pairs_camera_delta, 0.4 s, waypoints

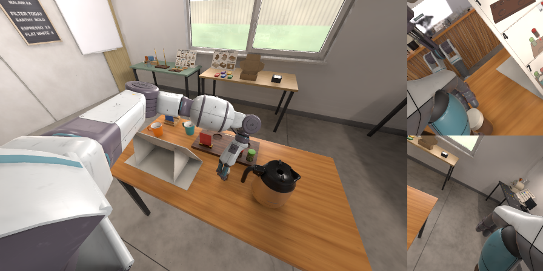R 679 223 -29, 0 75 66, 63 -51 58, 119, tips 21 -14 152, 30 130 154, 6 130 155. L 111 168 676, 0 75 66, 58 -54 61, 52, tips 22 -22 153, 30 -94 155, 5 -95 155. Base. Head 39 41. Camera 1448, 0 -75 -66

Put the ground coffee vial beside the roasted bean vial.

R: position x=+0 y=+0 z=+0 | L: position x=+0 y=+0 z=+0 grip=-12 thumb thumb_x=+0 thumb_y=-5 thumb_z=+0 index index_x=+0 index_y=+7 index_z=+0 middle middle_x=+0 middle_y=+7 middle_z=+0 | base forward=+0 left=+0 turn_left=+0.0
